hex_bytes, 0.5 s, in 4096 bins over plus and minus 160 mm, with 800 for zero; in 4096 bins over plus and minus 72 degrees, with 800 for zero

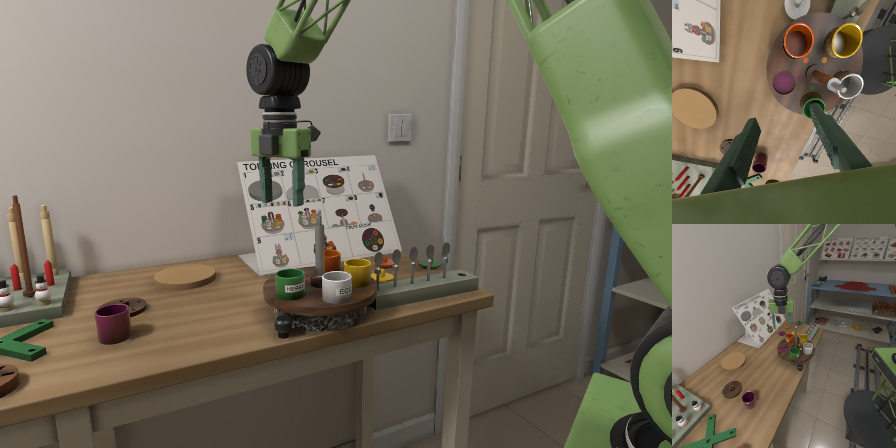R -105 159 864, 0 100 0, 85 0 -53, 66. Base. Camera 376, 0 23 97, 100 0 0

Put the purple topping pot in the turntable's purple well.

32C51F9C57FB8077F35DB800800800
